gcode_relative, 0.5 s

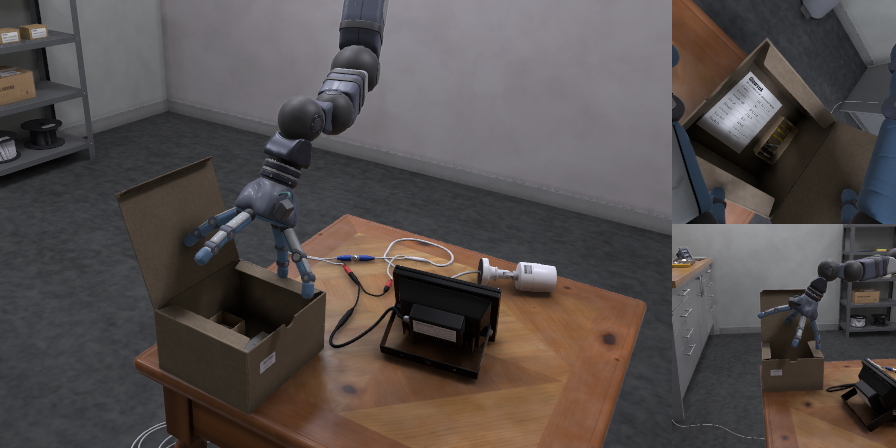R 554 93 168, 51 -6 -86, -1 -100 7, 150, tips 0 -112 127, 115 0 129, 0 114 129, -112 -4 130. Camera 1224 639 678, -78 -45 -44, -52 86 4

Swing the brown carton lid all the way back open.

G91 G1 X0.3 Y-3.5 Z-0.4 A0.7 B0.3 C-1.1 S150.1
M100 (ring) -2.6 1.8 -1.3
